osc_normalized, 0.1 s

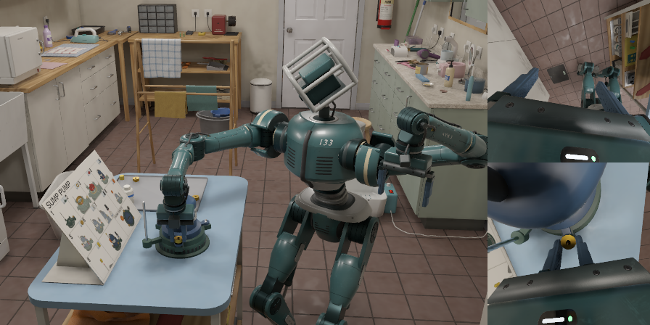R 562 -212 81, -17 -12 -98, -57 82 0, 27. L 331 402 319, 0 0 -100, 0 -100 0, 110. Base. Camera 1560 784 924, -74 -55 -39, -59 80 0

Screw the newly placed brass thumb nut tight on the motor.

[-0.002, -0.006, 0.000, 0.001, 0.001, -0.349, 0.67, 0.000, 0.000, 0.000, 0.000, 0.000, 0.000, -1.00, 0.000, 0.000, 0.000]
